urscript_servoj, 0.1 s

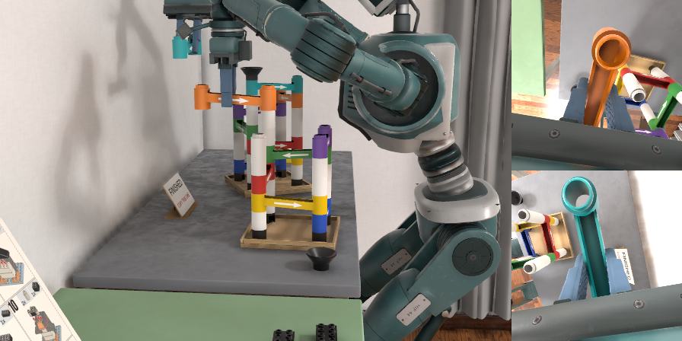R joints 130 -1 -111 49 -35 88 140, 506 61 415, 2 30 -95, 100 -4 0, 23. L joints 122 62 -92 110 -66 108 49, 380 281 325, 0 -1 -100, -6 -100 1, 23. Torso joints 289. Base. Camera 165 1618 486, 12 -97 -22, -99 -12 -1
servoj([2.2727, -0.0144, -1.9435, 0.8560, -0.6120, 1.5379, 2.4436]) # right
rq_move(201) # right
servoj([2.1230, 1.0737, -1.6042, 1.9214, -1.1550, 1.8902, 0.8540]) # left
rq_move(202) # left
set_torso([0.289])
set_base([0.000, 0.000, 0.0000])

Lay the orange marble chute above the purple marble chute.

servoj([2.2755, -0.0097, -1.9429, 0.8638, -0.6117, 1.5351, 2.4456]) # right
rq_move(255) # right
servoj([2.1246, 1.0729, -1.6034, 1.9237, -1.1536, 1.8907, 0.8568]) # left
rq_move(254) # left
set_base([-0.017, -0.016, 0.0000])
